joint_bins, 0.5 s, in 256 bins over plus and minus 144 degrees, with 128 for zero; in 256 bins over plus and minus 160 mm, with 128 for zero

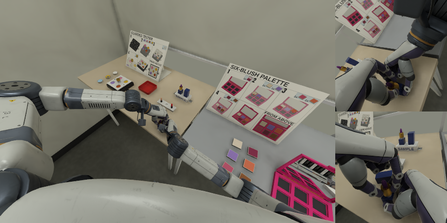R joints 17 14 -63 111 -19 -64 111, 454 103 16, 27 69 -67, 93 -37 0, 13, tips 16 27 124, 16 65 125, 7 45 62, -10 43 56, -22 42 51. L joints 81 52 -104 117 71 -37 6, 453 104 57, 0 0 -100, -43 90 0, 16, tips 16 -31 125, 24 -60 125, 7 -63 125, -10 -40 65, -21 -39 59. Torso joints 738. Base. Head 9 52. Camera 124 11 592, 61 9 -79, 15 -99 0

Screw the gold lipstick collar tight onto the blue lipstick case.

128 128 128 128 128 128 128 0 128 128 128 128 128 128 128 128 128 128 128 128 128 128 128 129 126 128 121 152 125 93 2 128 125 127 128 130 128 127 131 127 128 128 126 129 128 126 128 128 128 128 128 128
